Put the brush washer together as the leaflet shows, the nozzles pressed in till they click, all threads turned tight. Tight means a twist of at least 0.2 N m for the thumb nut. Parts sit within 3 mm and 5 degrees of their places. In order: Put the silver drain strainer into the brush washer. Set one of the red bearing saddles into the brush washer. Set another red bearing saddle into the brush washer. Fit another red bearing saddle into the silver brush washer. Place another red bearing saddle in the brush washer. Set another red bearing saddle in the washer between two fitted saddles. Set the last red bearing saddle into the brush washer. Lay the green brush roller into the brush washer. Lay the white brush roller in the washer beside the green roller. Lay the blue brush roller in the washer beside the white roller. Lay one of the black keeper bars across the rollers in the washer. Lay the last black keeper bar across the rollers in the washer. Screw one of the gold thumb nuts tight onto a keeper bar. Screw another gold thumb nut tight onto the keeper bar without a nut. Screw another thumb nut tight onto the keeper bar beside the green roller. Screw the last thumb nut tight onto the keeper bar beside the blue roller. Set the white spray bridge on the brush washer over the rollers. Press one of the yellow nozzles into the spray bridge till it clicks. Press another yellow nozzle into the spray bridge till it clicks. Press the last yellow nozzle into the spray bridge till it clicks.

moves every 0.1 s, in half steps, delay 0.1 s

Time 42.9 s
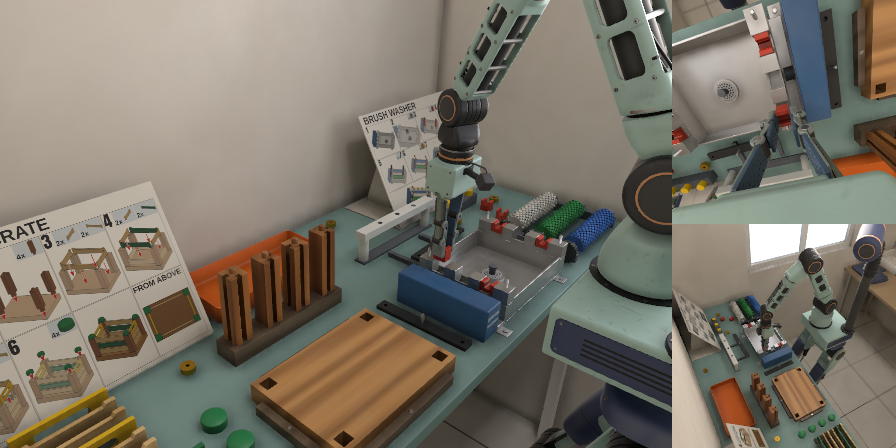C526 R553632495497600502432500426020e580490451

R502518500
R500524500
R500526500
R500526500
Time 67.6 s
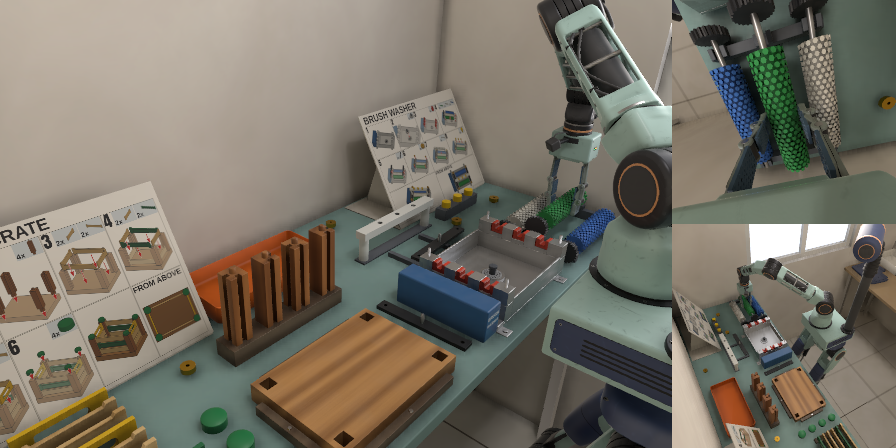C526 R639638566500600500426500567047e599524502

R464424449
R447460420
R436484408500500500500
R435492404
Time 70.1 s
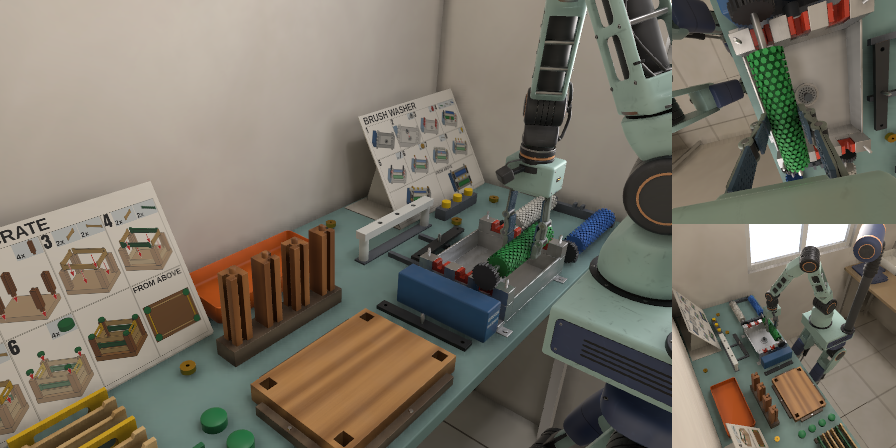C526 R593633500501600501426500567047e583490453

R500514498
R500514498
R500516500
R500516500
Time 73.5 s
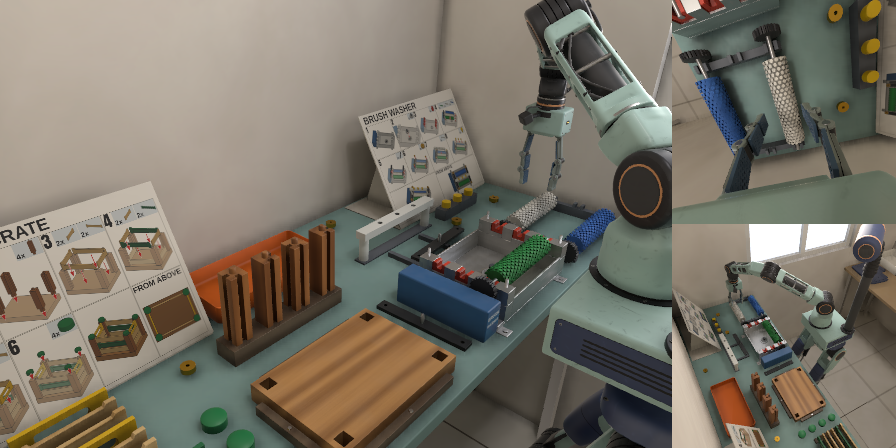C526 R625631578500600498426501567061e594528503

R498514502
hold
hold
R500500500
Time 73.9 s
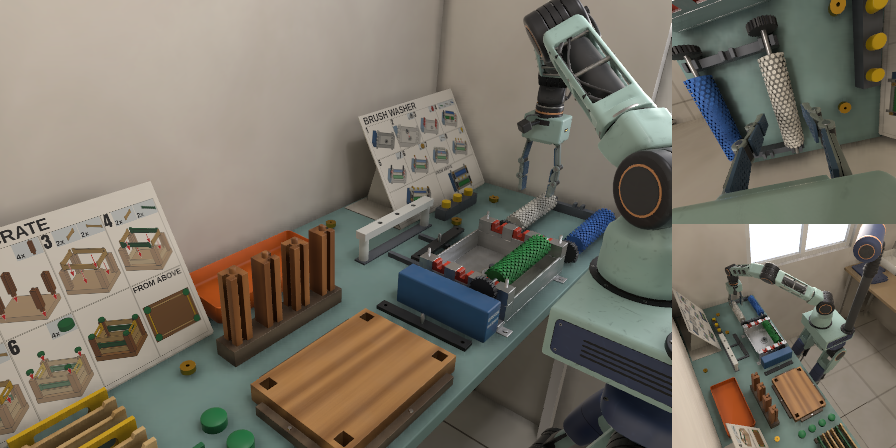C526 R625634579500600500426500567061e594530504

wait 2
R500520500
R500538500
R500544500
R500540498
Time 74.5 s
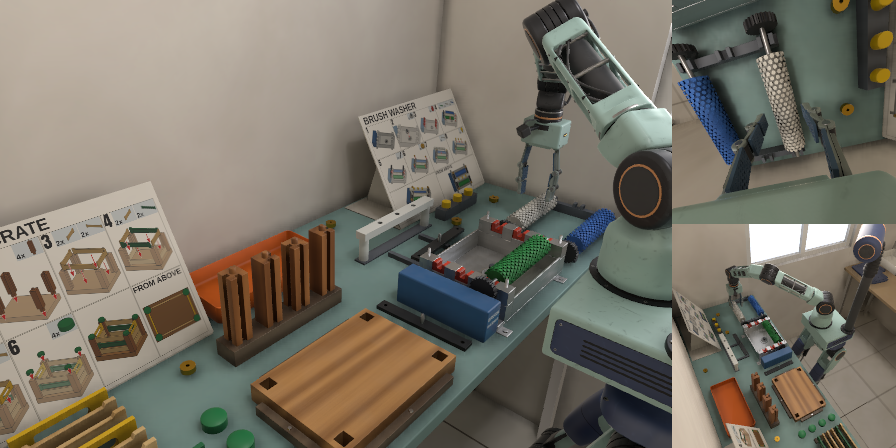C526 R625638579500600500426500567061e594532505

R500536498500500502500
R500532500
R500530502500500500500
R500528502
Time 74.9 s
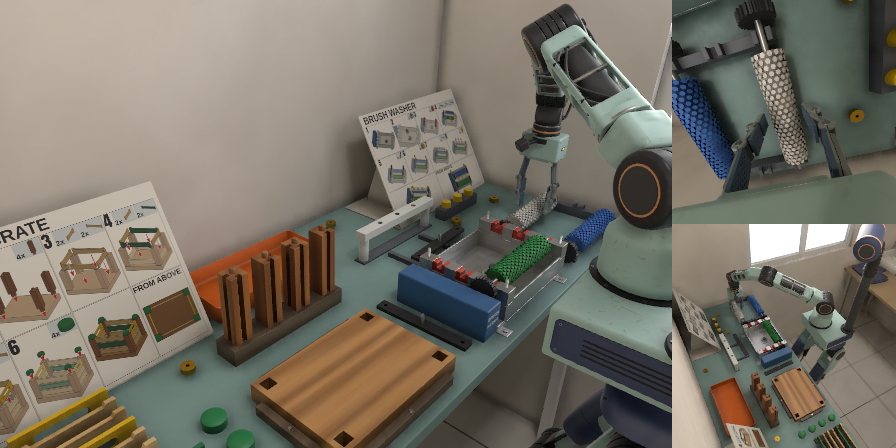C526 R625646579499600500426500567061e595536507

R500516500
hold
hold
R500500500500500500460
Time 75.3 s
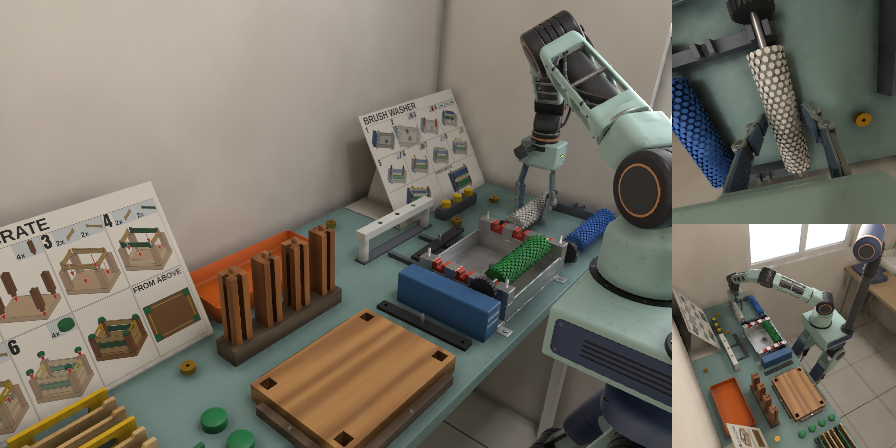C526 R625650579500600500426500567061e595538508

R500500500500500500460
R500500500500500500460
R500500500500500500460
R500500500500500500490
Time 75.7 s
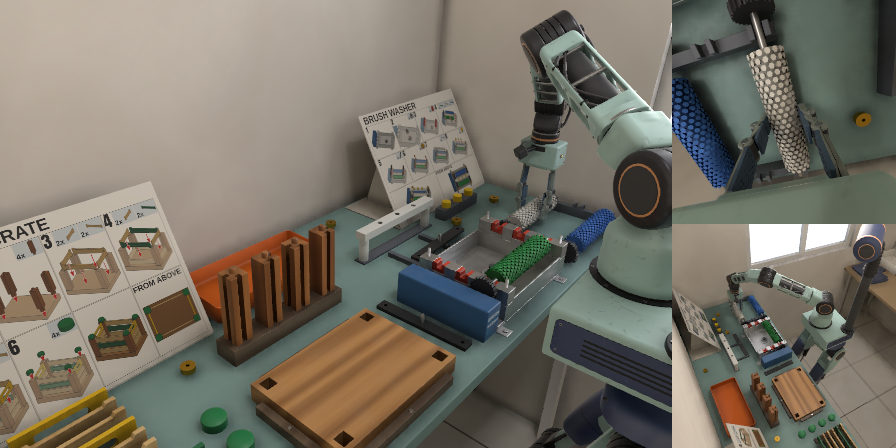C526 R625650579499600500426500567047e595538508

R500500500500500500490
R500500500500500500490
hold
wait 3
R500482500
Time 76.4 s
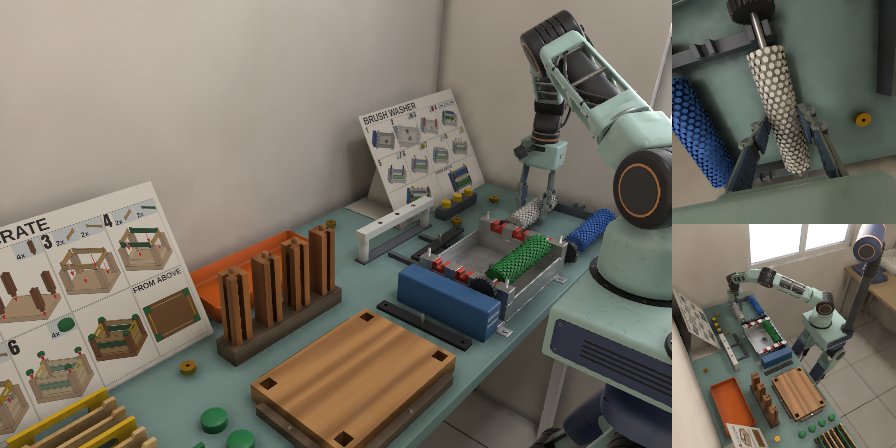C526 R625650579500600500426500567047e595538508

R500462500
R500442500
R500428498
R494408493e488456476
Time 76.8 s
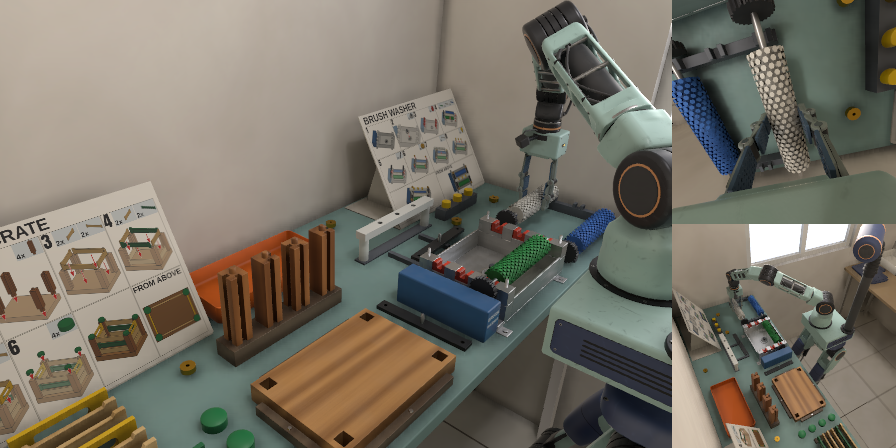C526 R625641579500600500426500567047e595534506

R487396480498500498500
R466420450490500490500
R449456419483500479500
R436484406478500476500
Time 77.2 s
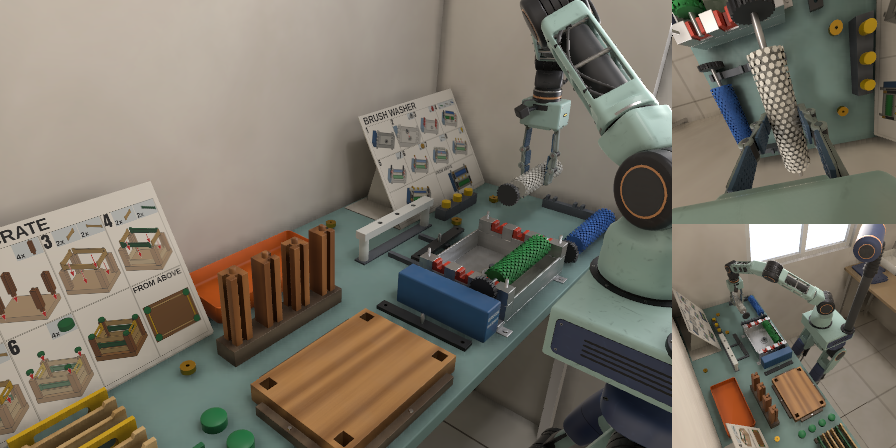C526 R620623571504600495426506567047e590523499

R435494400478500476500
R436500397478500476500
R436502397479498478500e423502448
R437502399479498478500
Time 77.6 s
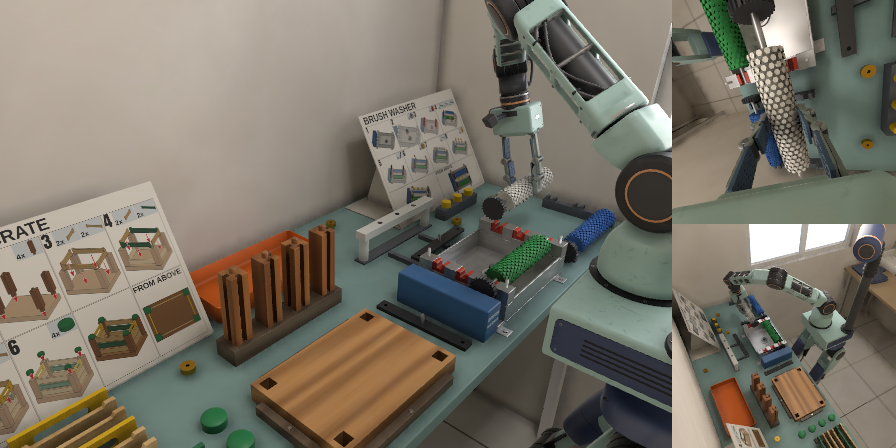C526 R608622552520596482429527565047e572518487

R436500397478500476500
R436500397478502476500
R437502399479500478500
R439508403479500478500
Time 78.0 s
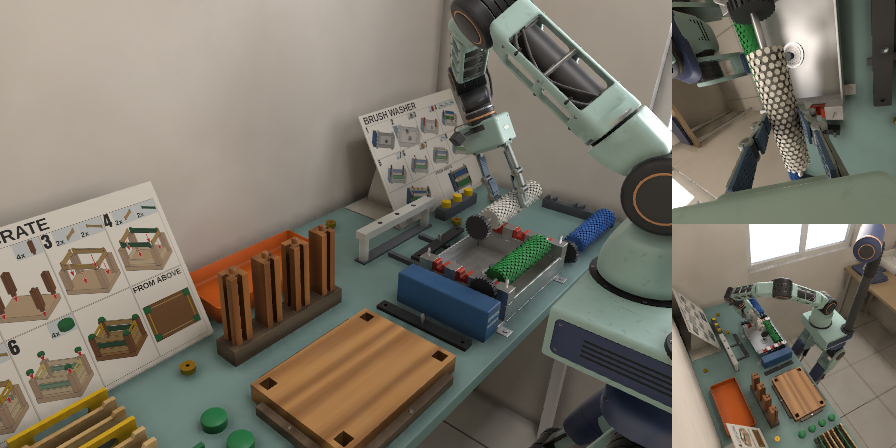C526 R592622527538586467436550558047e557520475

R443516410481500478500
R462534439487500487500
R481544471
R496532493
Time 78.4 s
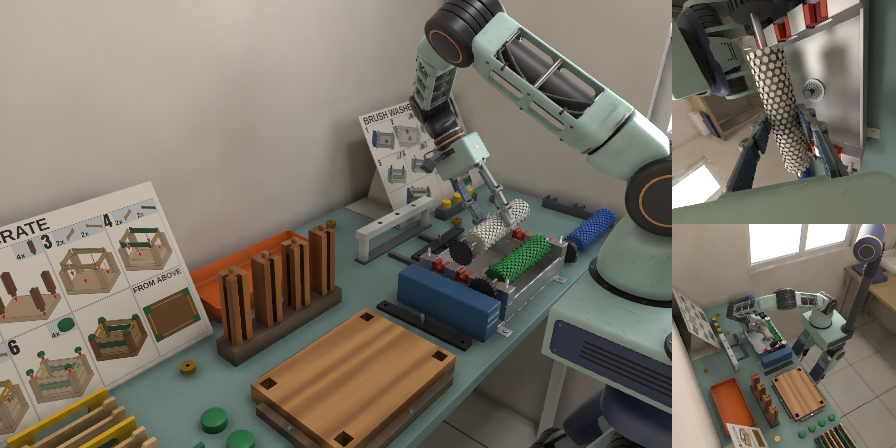C526 R581628511549577458443564551047e547525467

R500514500
R500504500
R500502500
hold
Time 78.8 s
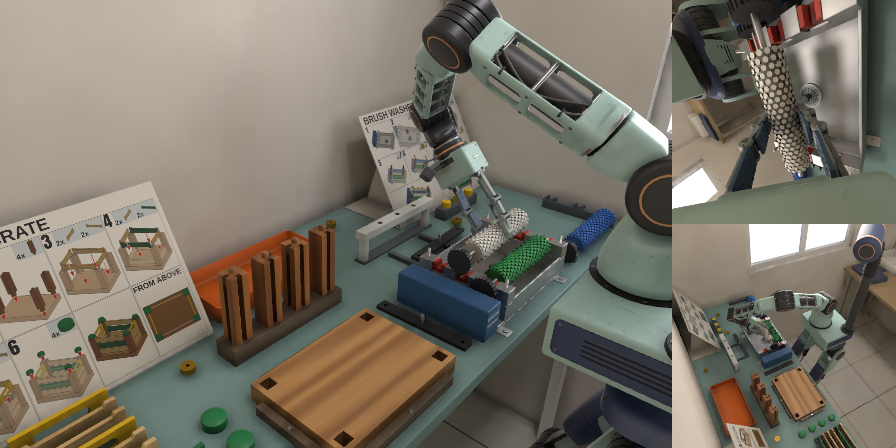C526 R581631510548577458443564551047e546527468

hold
hold
R500514500498500498500
R502530498498502498500e490526512
R502530500e490524508
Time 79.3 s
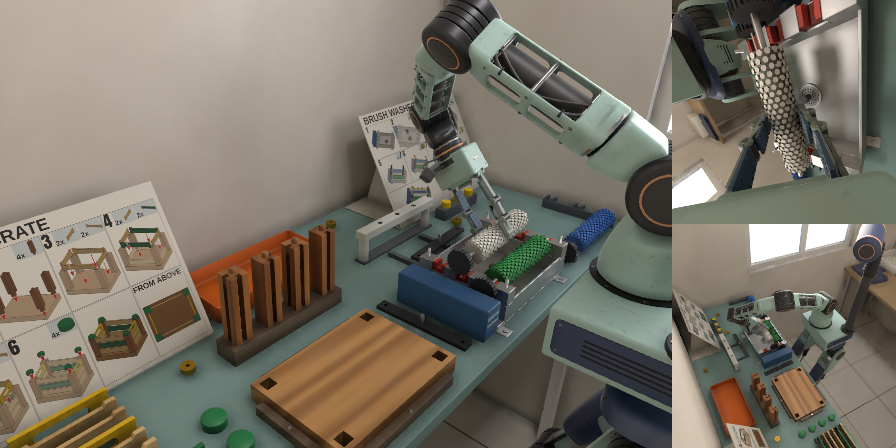C526 R581633510548577457443564551047e546528469

R500518500
R500512500
R500514500
R500516500
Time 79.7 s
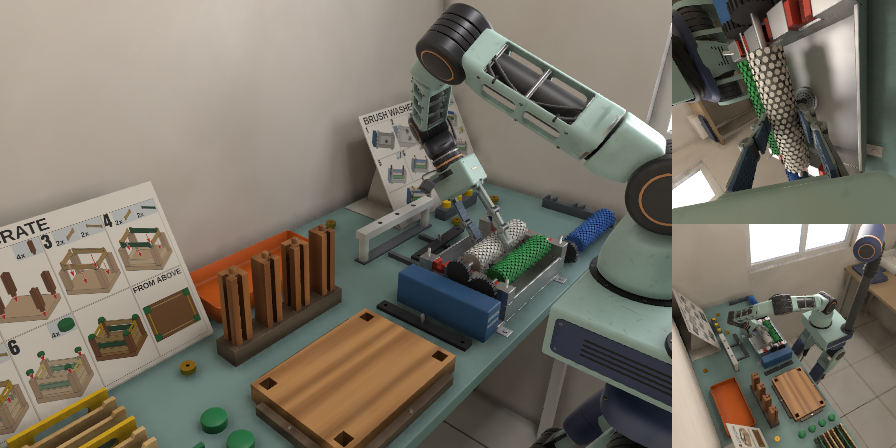C526 R582638510548576457444565551047e544532470

R500516500
R500510500
hold
hold
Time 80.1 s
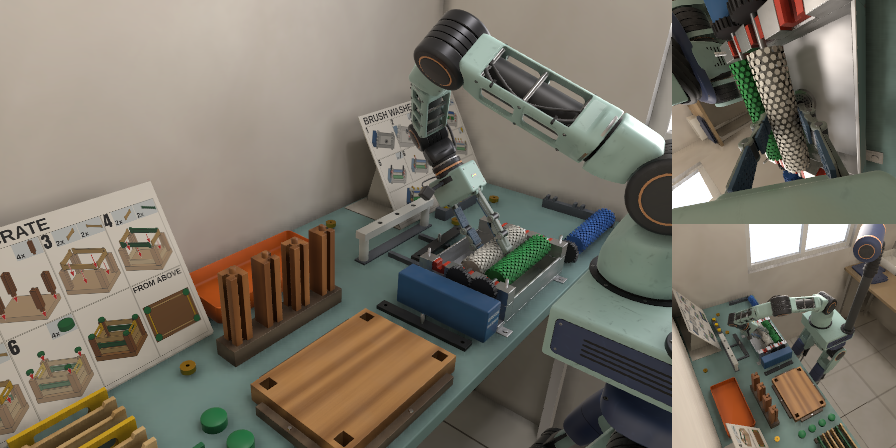C526 R582641510548576456444565551047e544535471

R500500500500498500510
R500500500500498500509
hold
R500500500500500500500
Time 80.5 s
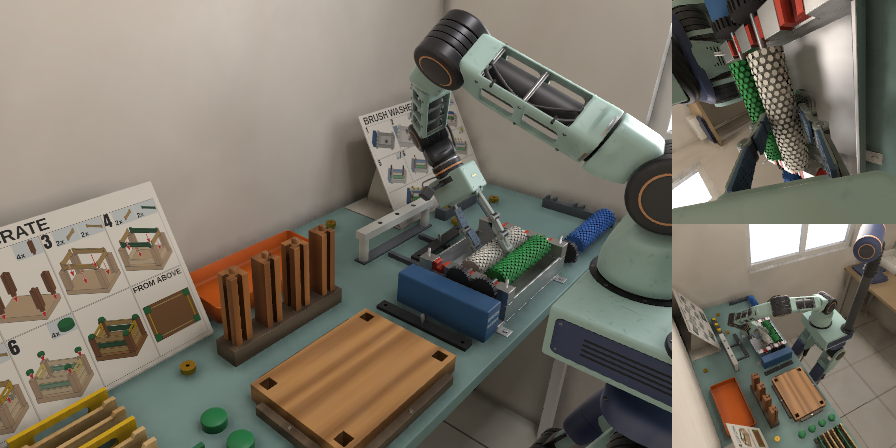C526 R582642510548576456443565551055e544534471

hold
hold
hold
hold
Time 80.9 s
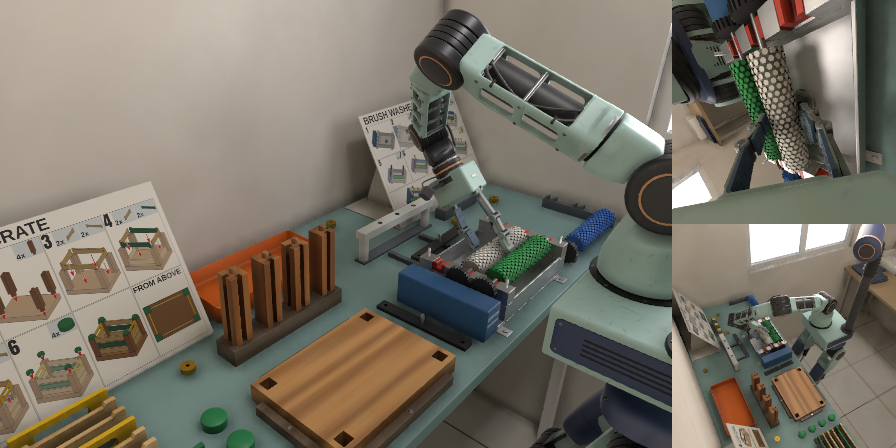C526 R582641510548576456443565551056e544534471

hold
R488482511
R476460522
R480440519
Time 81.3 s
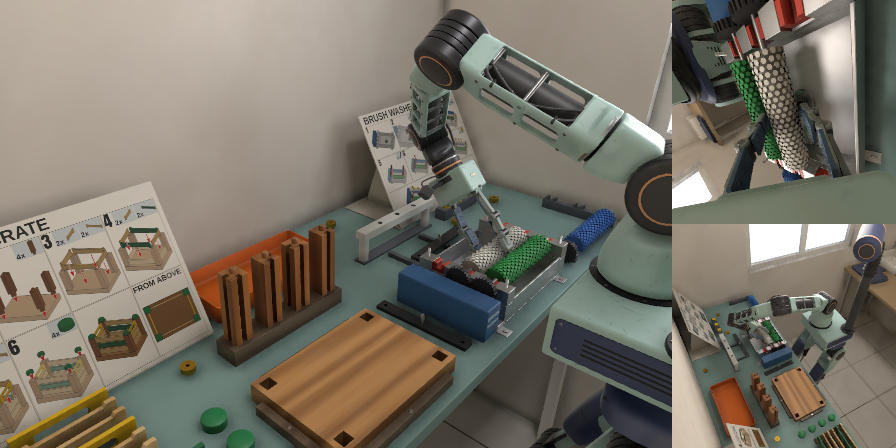C526 R581640511548576457443565551056e544534471

R490428512500500500505
R514418515503500503500
R542420523508500508500
R574454539511502514500
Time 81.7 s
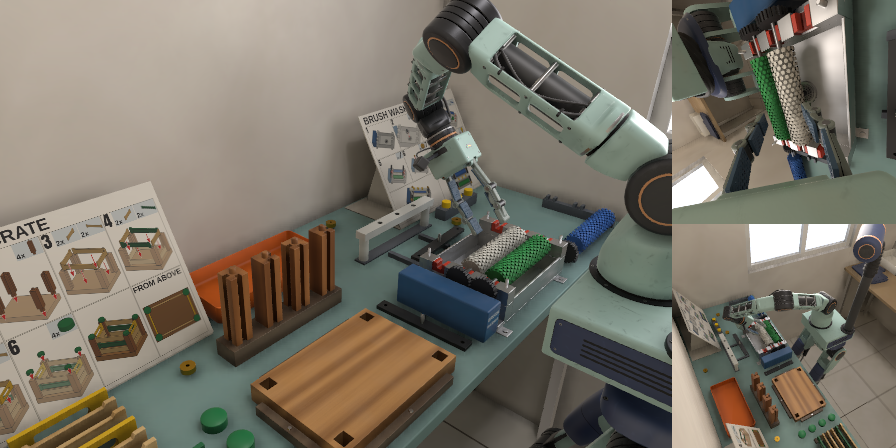C526 R579625515547577458442563552061e548526469

R597492548515502519500e550462524
R606510554517500521500
R606512554519500520500
R604510555519500520500
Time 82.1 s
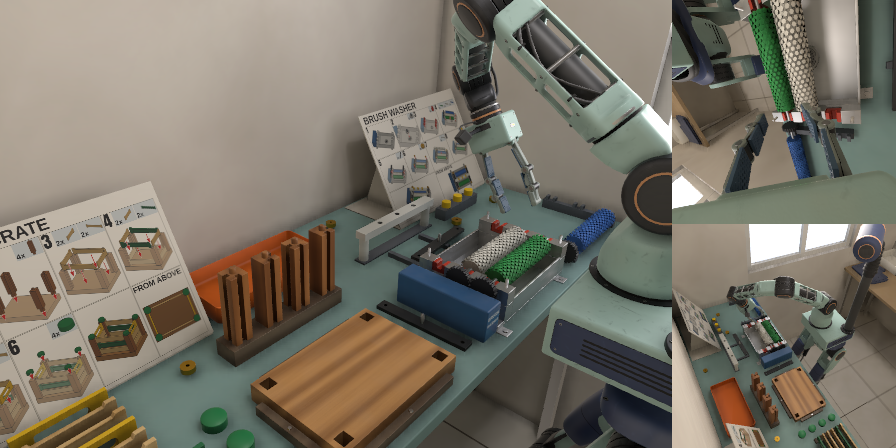C526 R599620525535587466435549558061e559516473

R607510556521500520500
R606510554521500520500
R604512553518500518500
R605512556519500520500
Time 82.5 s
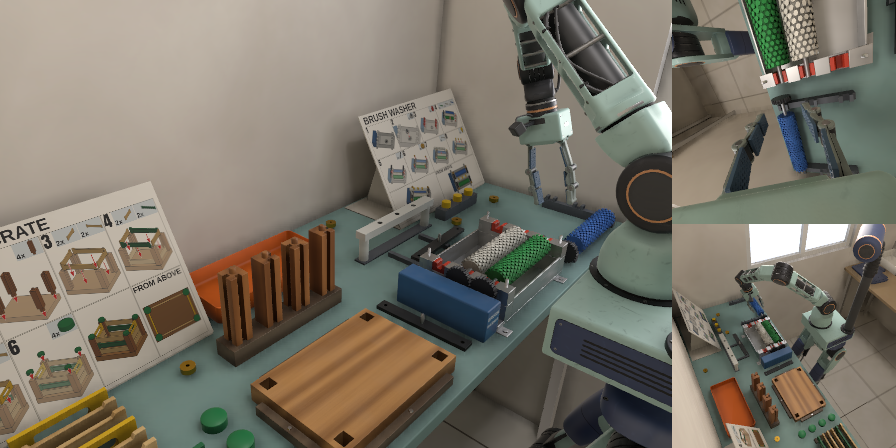C526 R622622537521596479429529564061e576511482

R602512555519500520500e589502542
R604518551521500520500e593508539
R592528547521500520500e592516537
R560540532e564522531
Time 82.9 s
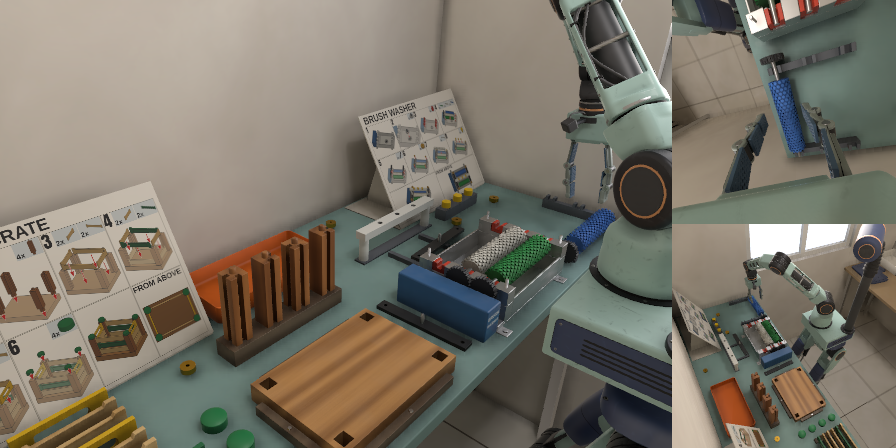C526 R642625547507599491427511567061e597512492

R526546515505500503500e528524524
R501534506
R498516500
hold
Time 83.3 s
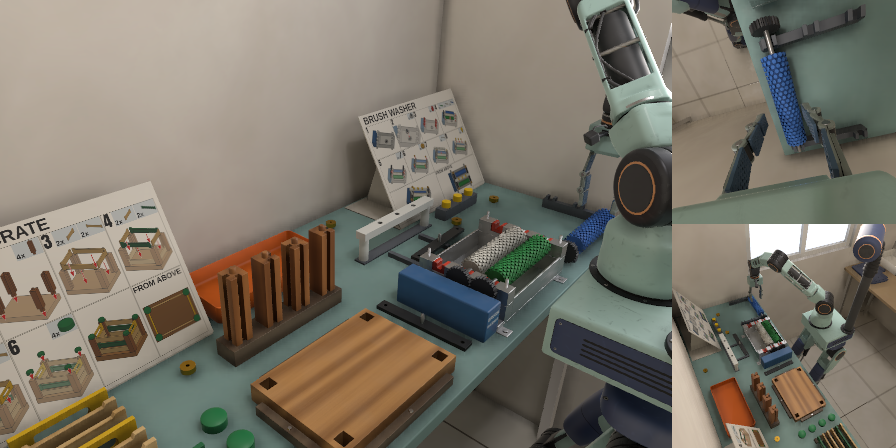C526 R654633553500600499426501568061e606516498

hold
hold
hold
R497526505
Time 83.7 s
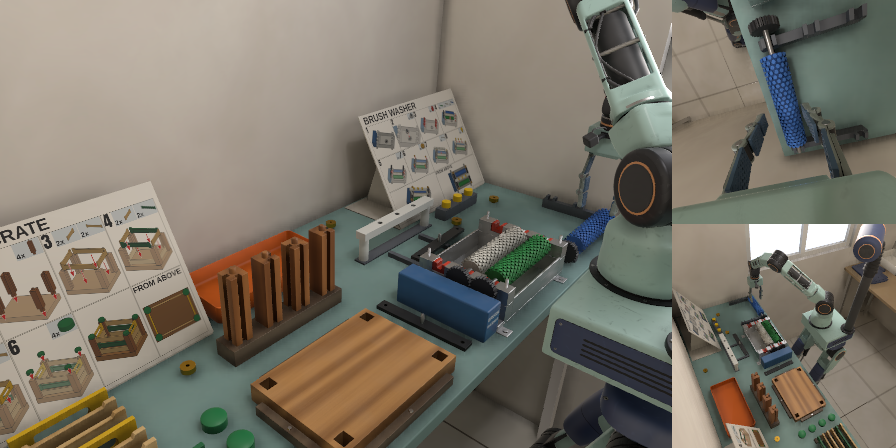C526 R653634553500600499426501568061e606516498

R494550508500498500500
R495556505
R498546502
R500540500
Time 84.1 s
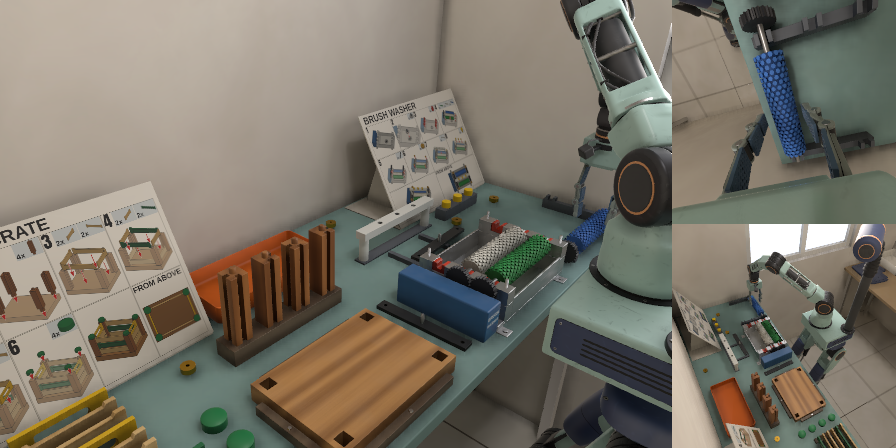C526 R653642554500600499426501567061e606521501

R500536500
R500522498
hold
R500500500
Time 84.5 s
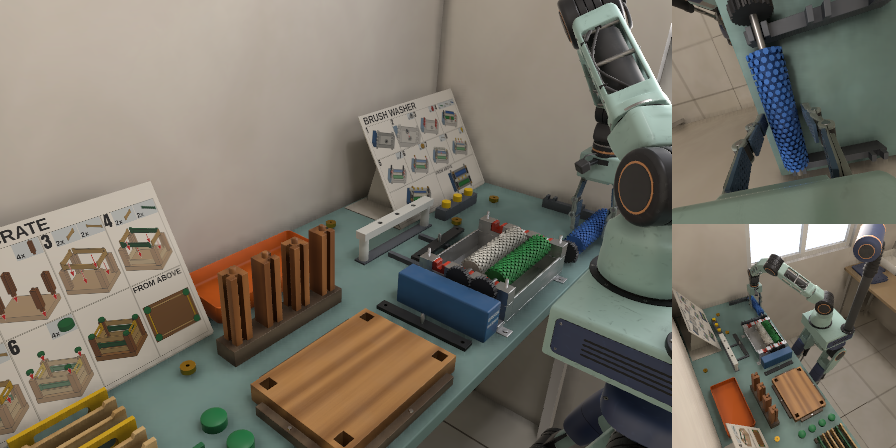C526 R653650554500600499426501567061e607525504

R500500500500500500460
R500500500500500500460
R500500500500500500460
R500500500500500500460
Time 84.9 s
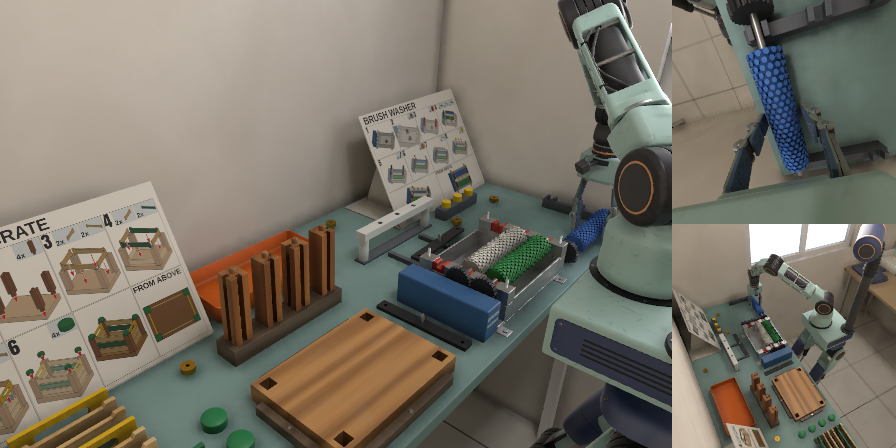C526 R653650554500600499426501567055e607525503

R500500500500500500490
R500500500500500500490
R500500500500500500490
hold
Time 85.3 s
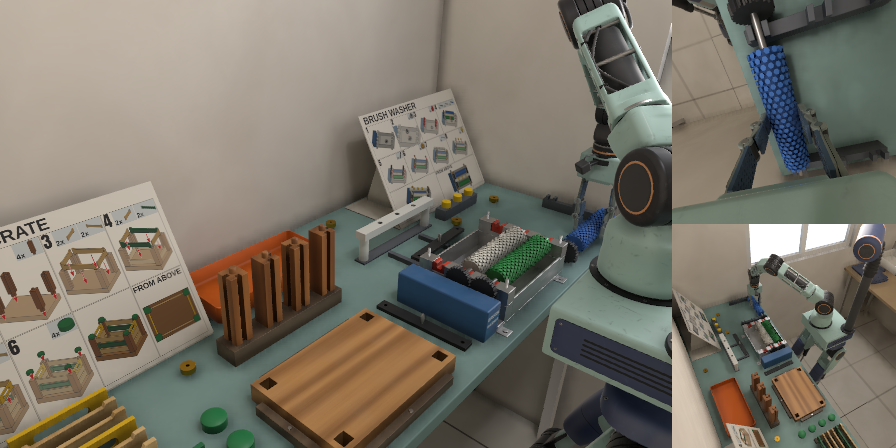C526 R653650554500600499426501567047e607525503

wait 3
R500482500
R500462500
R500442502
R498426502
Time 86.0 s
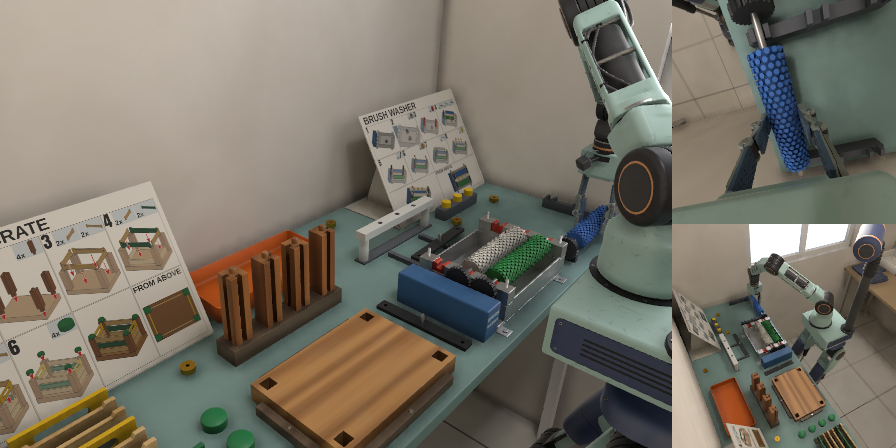C526 R653646554500600499426501567048e607522502

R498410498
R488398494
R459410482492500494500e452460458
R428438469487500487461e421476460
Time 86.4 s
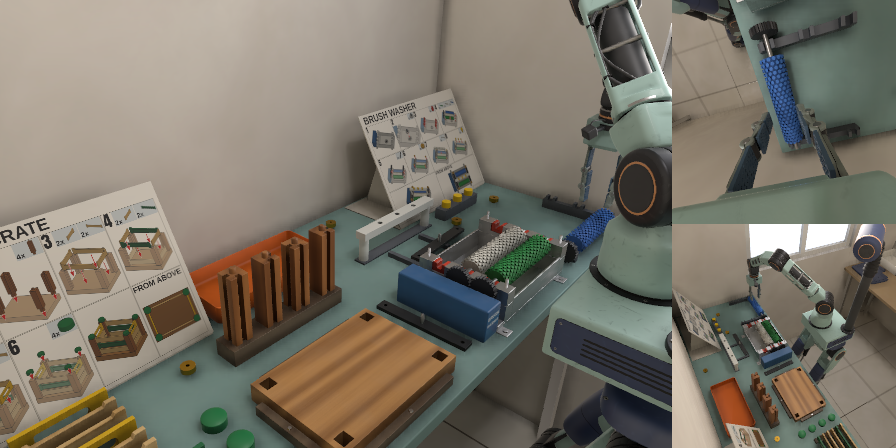C526 R652627553500600500426500567039e605512494

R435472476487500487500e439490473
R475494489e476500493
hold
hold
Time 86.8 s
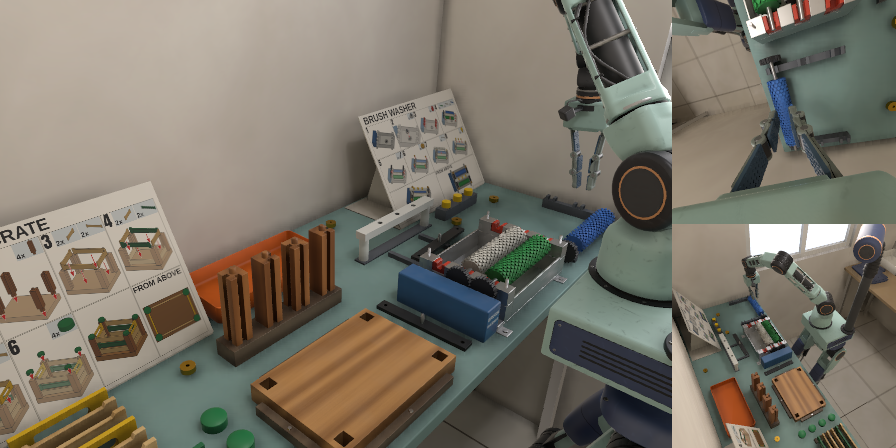C526 R641618549508599493426511567012e593509488

hold
R518514506503500503540
R536532514506500507540
R549548520508500510540
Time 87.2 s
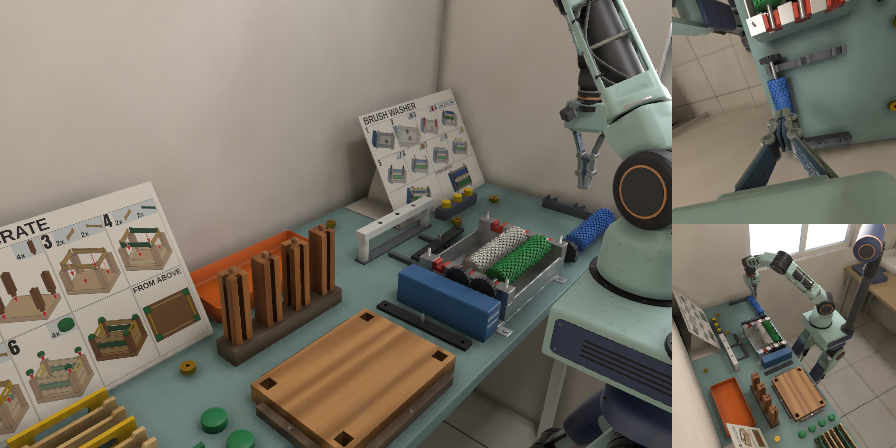C526 R642620549507600493426510567000e595509490

R552554521510500510540
R538550514508502506540
R518542506503500503528
R505526503
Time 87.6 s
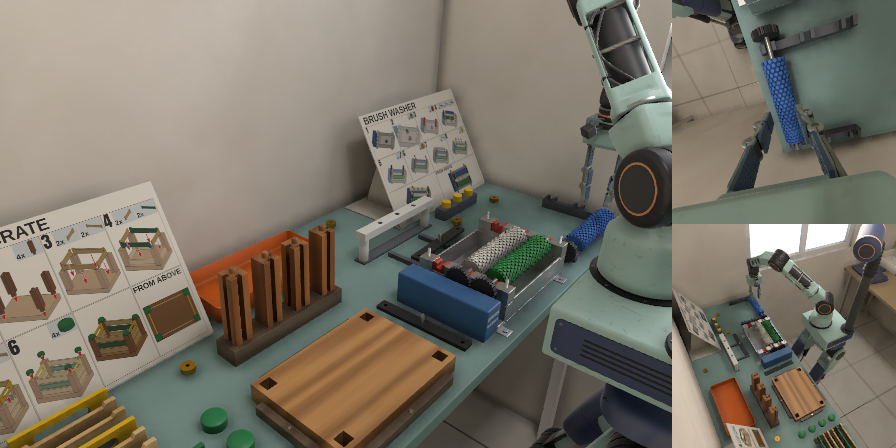C526 R652629553501600498426502567040e605515496

R502512500502500500500
hold
hold
R498500500
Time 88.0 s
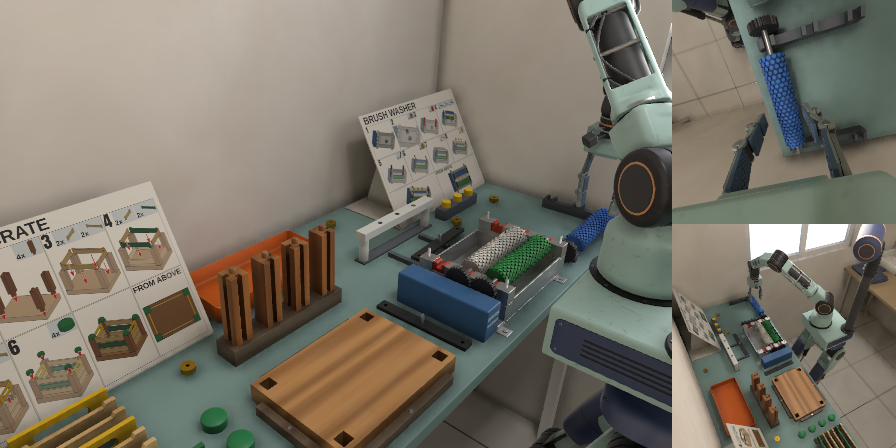C526 R653634553500600499426500567061e606516498

hold
hold
hold
R500524502
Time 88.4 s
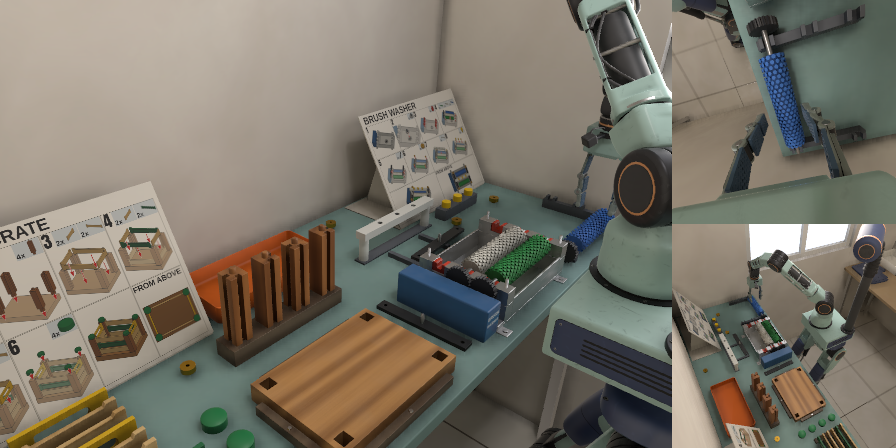C526 R653634553500600499426500567061e606516498

R499548504
R498552502
R498544502
R500540500
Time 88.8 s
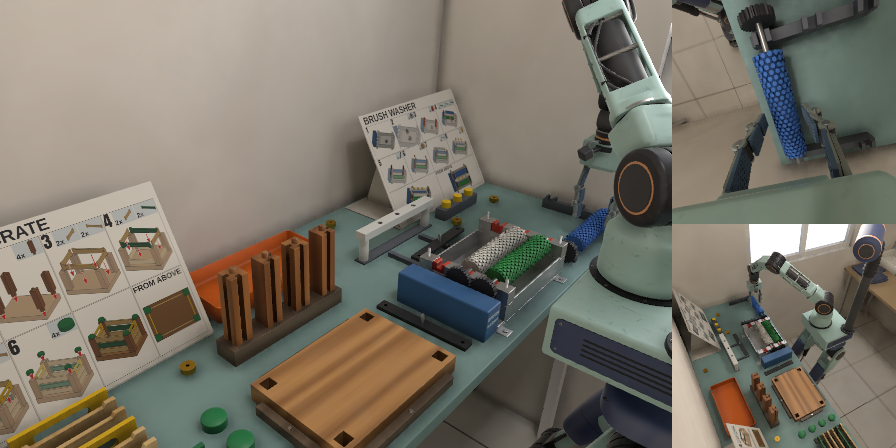C526 R653643554500600499426501567061e607520501

R500536500
R500522498
R500506500
hold
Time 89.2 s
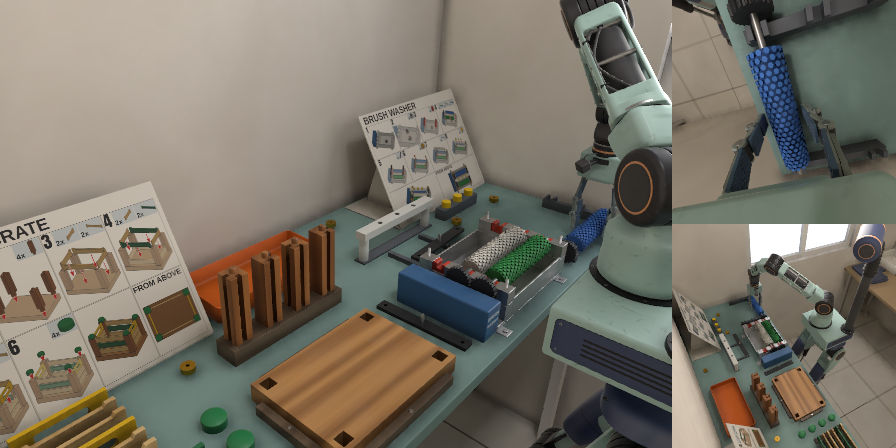C526 R653649554500600499426500567061e608524503

R500500500500500500460
R500500500500500500460
R500500500500500500460
R500500500500500500460
R500500500500500500490
